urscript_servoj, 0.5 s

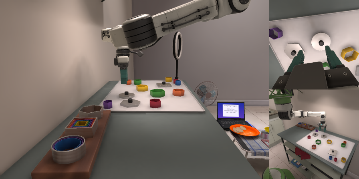R joints -43 72 90 98 -72 -93 -71, 779 -73 100, 0 0 -100, 28 -96 0, 67. Torso joints 435. Base. Camera 446 818 289, 29 -92 -25, -96 -29 -3
servoj([-0.7480, 1.2510, 1.5671, 1.7144, -1.2545, -1.6240, -1.2376])
rq_move(73)
set_torso([0.435])
set_base([0.000, 0.000, 0.0000])

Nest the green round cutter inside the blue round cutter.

servoj([-0.4146, 1.2524, 1.5167, 1.5340, -1.2499, -1.6123, -1.3831])
set_base([0.000, 0.000, -0.0002])
